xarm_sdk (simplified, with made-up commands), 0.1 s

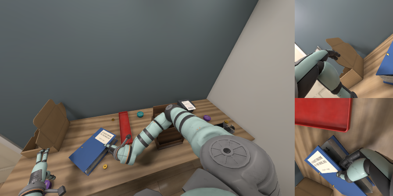R 466 -47 56, 87 48 -1, -1 0 -100, 0, tips 12 32 104, 21 42 104, 6 42 105. L 501 186 100, 64 -6 -77, -76 7 -64, 81, tips 13 26 95, 18 -104 95, 3 -104 96. Base. Camera 109 -52 645, 62 -49 -61, -59 -81 5
right.set_servo_cartesian([465.7, -46.7, 55.7, -90.6, 0.1, -61.0])
right.set_gripper_position(0)
right.move_thumb(12.2, 31.7, 103.9)
right.move_index(20.5, 42.2, 104.2)
right.move_middle(6.4, 42.4, 104.9)
left.set_servo_cartesian([501.5, 186.3, 100.1, -140.0, 0.1, -95.2])
left.set_gripper_position(850)
left.move_thumb(13.2, 25.5, 94.7)
left.move_index(17.6, -103.9, 94.8)
left.move_middle(3.2, -104.4, 96.0)
base.move(0.0, 0.0, 0.0)

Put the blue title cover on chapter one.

right.set_servo_cartesian([466.0, -47.2, 56.5, -91.1, 0.2, -61.1])
right.move_thumb(12.2, 41.7, 100.4)
right.move_index(19.0, 40.2, 103.7)
right.move_middle(4.9, 36.9, 102.4)
left.set_servo_cartesian([501.5, 186.4, 100.0, -140.0, 0.1, -95.2])
left.move_thumb(13.2, 21.5, 96.7)
left.move_index(17.6, -99.9, 97.3)
left.move_middle(3.2, -100.4, 98.5)
base.move(-0.1, 0.1, 0.0)
